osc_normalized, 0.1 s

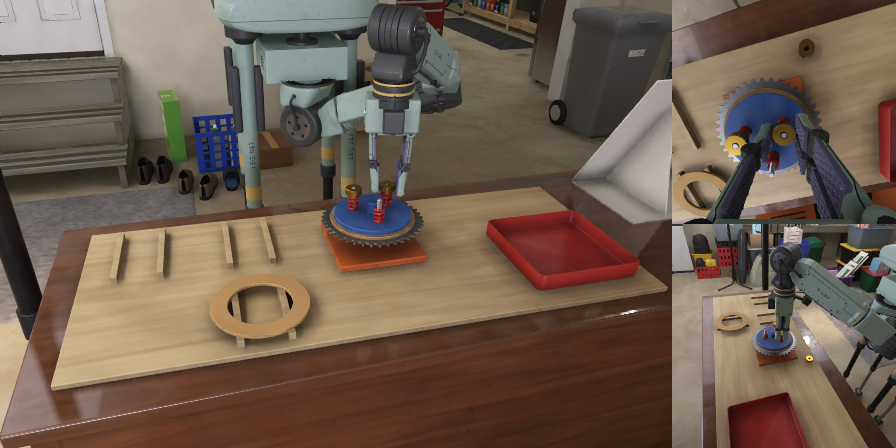R 728 34 122, 0 0 -100, 26 97 0, 27. Base. Camera 1520 -257 520, -84 21 -50, 24 97 1

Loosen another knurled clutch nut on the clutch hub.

[0.000, 0.000, 0.000, 0.000, 0.000, 0.000, 0.73, 0.000, 0.000, 0.000]
